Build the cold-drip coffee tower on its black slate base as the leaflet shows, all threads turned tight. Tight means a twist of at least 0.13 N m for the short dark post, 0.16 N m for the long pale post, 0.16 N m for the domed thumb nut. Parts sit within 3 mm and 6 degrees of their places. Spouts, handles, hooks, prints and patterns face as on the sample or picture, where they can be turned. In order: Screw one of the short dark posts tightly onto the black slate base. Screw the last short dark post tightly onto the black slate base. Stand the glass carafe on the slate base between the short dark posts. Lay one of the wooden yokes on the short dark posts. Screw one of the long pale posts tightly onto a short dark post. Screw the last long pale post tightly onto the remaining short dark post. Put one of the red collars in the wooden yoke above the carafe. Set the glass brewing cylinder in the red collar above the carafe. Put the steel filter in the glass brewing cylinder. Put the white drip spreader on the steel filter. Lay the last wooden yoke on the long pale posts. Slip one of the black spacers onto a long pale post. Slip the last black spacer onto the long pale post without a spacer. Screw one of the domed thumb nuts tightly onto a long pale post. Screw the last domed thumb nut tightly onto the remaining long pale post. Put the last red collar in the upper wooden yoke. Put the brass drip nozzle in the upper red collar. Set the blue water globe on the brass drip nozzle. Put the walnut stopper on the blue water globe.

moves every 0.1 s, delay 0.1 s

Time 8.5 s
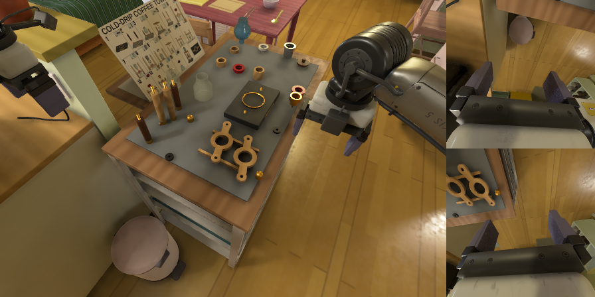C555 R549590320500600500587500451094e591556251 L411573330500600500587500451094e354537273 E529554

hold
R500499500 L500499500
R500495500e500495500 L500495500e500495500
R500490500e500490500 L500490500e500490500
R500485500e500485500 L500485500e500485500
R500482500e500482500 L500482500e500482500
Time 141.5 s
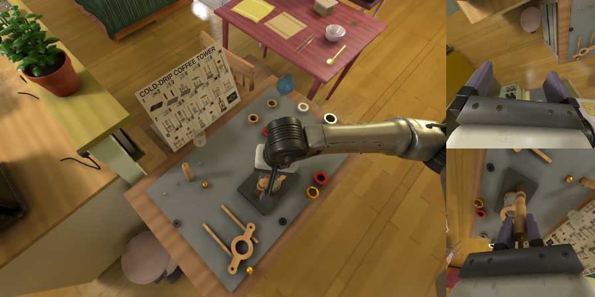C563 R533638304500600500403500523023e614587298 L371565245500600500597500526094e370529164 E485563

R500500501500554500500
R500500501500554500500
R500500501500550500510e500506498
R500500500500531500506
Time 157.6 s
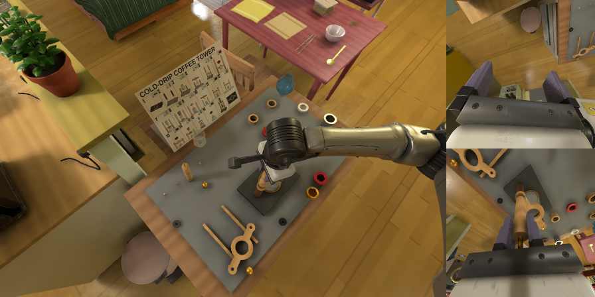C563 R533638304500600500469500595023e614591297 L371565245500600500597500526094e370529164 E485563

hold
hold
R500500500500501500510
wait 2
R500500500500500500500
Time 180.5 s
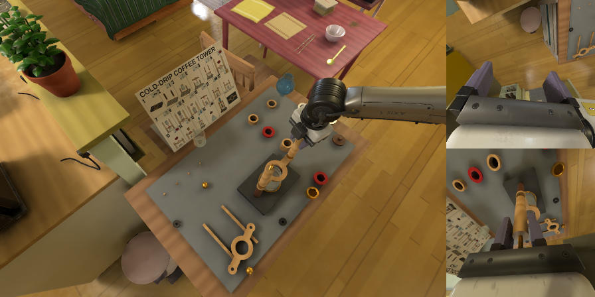C563 R558638329500600500559500420029e626561294 L371565245500600500597500526094e370529164 E485563

R500500500500447500500
R500500500500446500500
R500500500500446500500e499495501
R500500500500446500500
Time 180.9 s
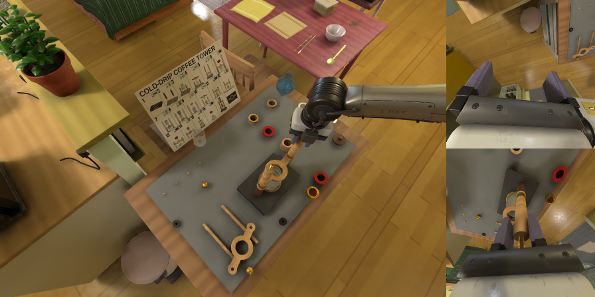C563 R558637329500600500599500486029e625560294 L371565245500600500597500526094e370528164 E485563

R500500500500446500500
R500501499500447500500
R500499500500446500500
R500499501500450500500e498497501
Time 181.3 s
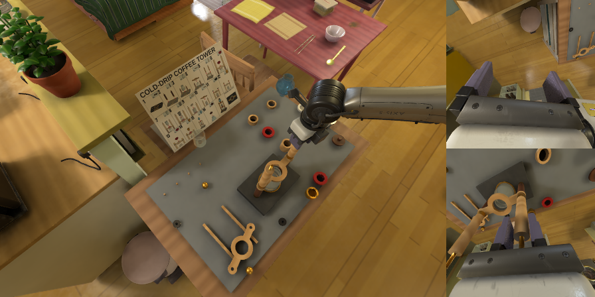C563 R558638329500600500580500560029e625560294 L371566245500600500597500526094e370529164 E485563

R500500500500468500500
R500500500
hold
R500500500500500500485
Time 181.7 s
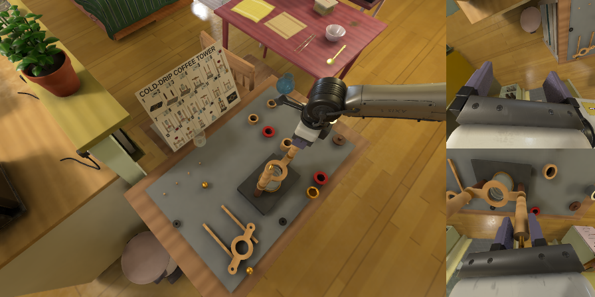C563 R558637329500600500551500586029e625558295 L371565245500600500597500526094e370529164 E485563

hold
hold
hold
hold
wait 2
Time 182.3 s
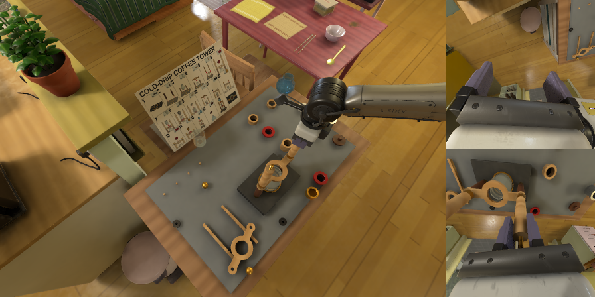C563 R559637329500600500551500586023e625558295 L371565245500600500597500526094e370529164 E485563

hold
R500500500500522500500
R500500500500544500500
R500500499500553500500e500500500
R499500499500554500500
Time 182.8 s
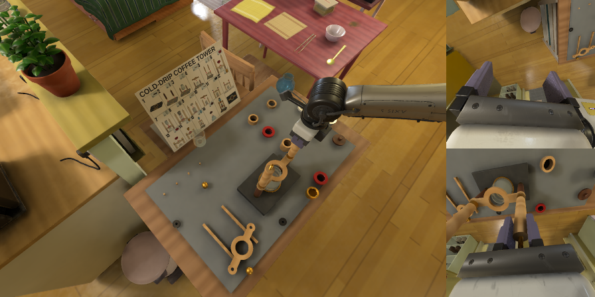C563 R559637329500600500575500566023e625559294 L371565245500600500597500526094e370529164 E485563

R499500499500554500500
R499500499500554500500
R499500499500554500500e500500500
R499500499500554500500
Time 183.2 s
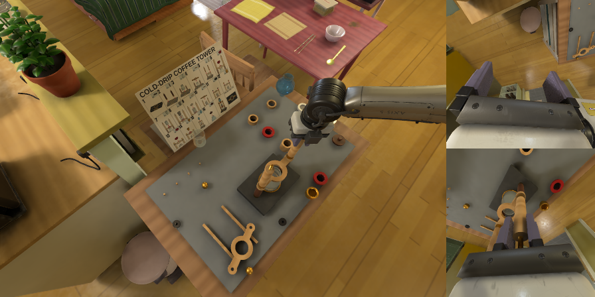C563 R559638329500600500600500493023e625560294 L371566245500600500597500526094e370529164 E485563

R499500499500553500500
R499500499500553500500e500500500
R499500499500554500500
R499500499500554500500
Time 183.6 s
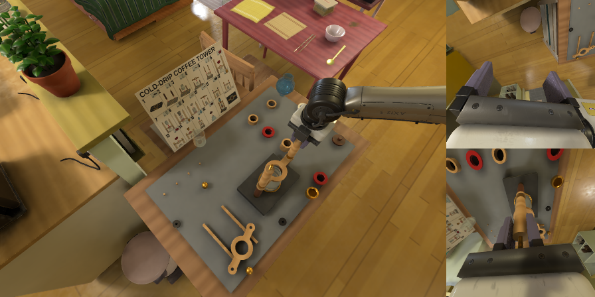C563 R559638329500600500565500424023e626560294 L371566245500600500597500526094e370529164 E485563

R499500499500554500500
R499500499500554500500e500499500
R499500500500553500500
R499500500500554500500
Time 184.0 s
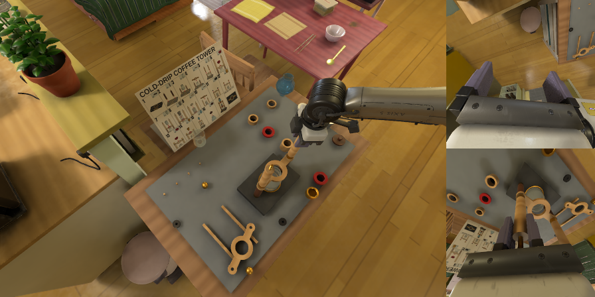C563 R559638329500600500491500400023e626561294 L371565245500600500597500526094e370529164 E485563

R499500500500554500500
R499500500500554500500e500501500
R499500500500554500500
R499500500500554500500
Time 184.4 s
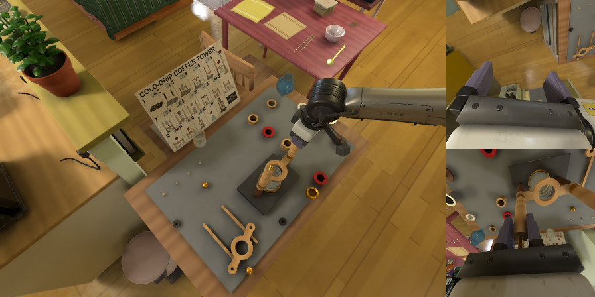C563 R559638329500600500423500436023e626562294 L371565245500600500597500526094e370529164 E485563

R499500500500553501500e501501500
R499500500500554501500
R499500500500554500500
R499500500500554500500e501502500
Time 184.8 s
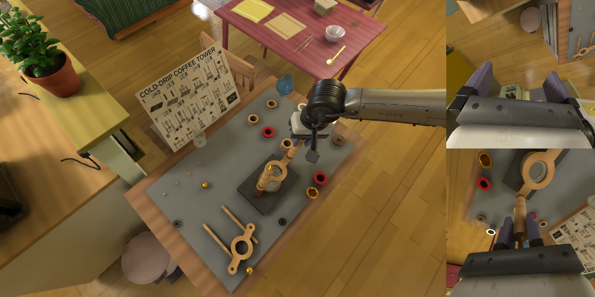C563 R559638329500600500401500510023e626563294 L371566245500600500597500526094e370529164 E485563

R499500500500554500500
R499500500500553500500e500499501
R500500500500553500500
R500500500500554500500
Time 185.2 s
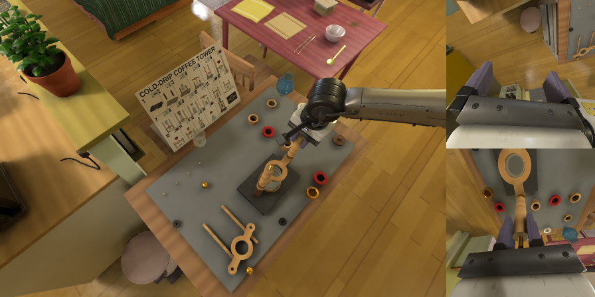C563 R558638329500600500438500578023e626563294 L371565245500600500597500526094e370529164 E485563

R500500500500554500500
R500500500500550500510e500501500
R500500500500532500506
R499500500500512500500
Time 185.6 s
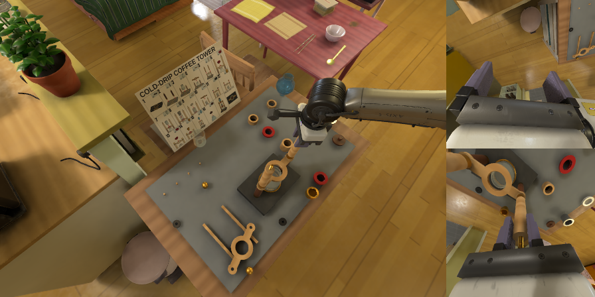C563 R559638329500600500510500600023e627564293 L371565245500600500597500526094e370529164 E485563

hold
hold
hold
R501500500500496500500
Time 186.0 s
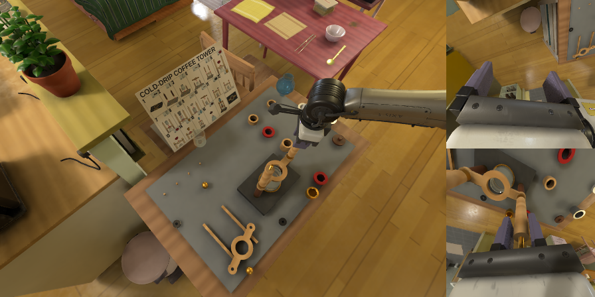C563 R558638329500600500520500598029e626564293 L371566245500600500597500526094e370529164 E485563

R501500500500478500500
R500500500500459500500
R499500500500449500500e498497502
R500500500500446500500
